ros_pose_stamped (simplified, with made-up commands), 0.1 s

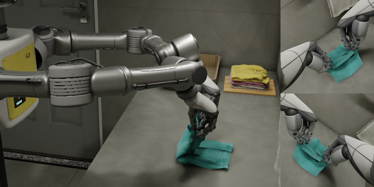R 731 -41 119, -18 14 -97, 97 18 -15, 0, tips 17 42 135, 25 55 136, 7 58 136, -11 51 132. L 730 70 119, -18 -15 -97, -97 16 15, 0, tips 17 -41 135, 27 -55 136, 7 -58 135, -11 -52 131. Base. Camera 810 -1219 726, -20 90 -38, 98 22 0
right_pose: {position: {x: 0.7313, y: -0.0410, z: 0.1193}, orientation: {x: -0.640, y: -0.759, z: 0.003, w: 0.117}}
right_gripper: {position: 0.0000}
right_thumb: {thumb_x: 0.0170, thumb_y: 0.0418, thumb_z: 0.1351}
right_index: {index_x: 0.0252, index_y: 0.0555, index_z: 0.1357}
right_middle: {middle_x: 0.0069, middle_y: 0.0581, middle_z: 0.1356}
right_ring: {ring_x: -0.0115, ring_y: 0.0511, ring_z: 0.1317}
left_pose: {position: {x: 0.7303, y: 0.0704, z: 0.1190}, orientation: {x: 0.646, y: -0.754, z: -0.002, w: 0.115}}
left_gripper: {position: 0.0000}
left_thumb: {thumb_x: 0.0169, thumb_y: -0.0410, thumb_z: 0.1345}
left_index: {index_x: 0.0267, index_y: -0.0551, index_z: 0.1359}
left_middle: {middle_x: 0.0071, middle_y: -0.0576, middle_z: 0.1352}
left_ring: {ring_x: -0.0115, ring_y: -0.0516, ring_z: 0.1314}
base: {forward: 0.0000, left: 0.0000, turn_left: 0.000}

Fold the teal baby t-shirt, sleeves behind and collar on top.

right_pose: {position: {x: 0.7354, y: -0.0412, z: 0.1174}, orientation: {x: -0.640, y: -0.759, z: 0.007, w: 0.120}}
right_thumb: {thumb_x: 0.0217, thumb_y: 0.0773, thumb_z: 0.1174}
right_index: {index_x: 0.0205, index_y: 0.0367, index_z: 0.1267}
right_middle: {middle_x: 0.0056, middle_y: 0.0473, middle_z: 0.1301}
right_ring: {ring_x: -0.0115, ring_y: 0.0518, ring_z: 0.1316}
left_pose: {position: {x: 0.7343, y: 0.0701, z: 0.1171}, orientation: {x: 0.646, y: -0.754, z: -0.004, w: 0.119}}
left_thumb: {thumb_x: 0.0210, thumb_y: -0.0742, thumb_z: 0.1188}
left_index: {index_x: 0.0200, index_y: -0.0362, index_z: 0.1269}
left_middle: {middle_x: 0.0058, middle_y: -0.0481, middle_z: 0.1305}
left_ring: {ring_x: -0.0115, ring_y: -0.0515, ring_z: 0.1314}
base: {forward: 0.0000, left: 0.0002, turn_left: 0.000}
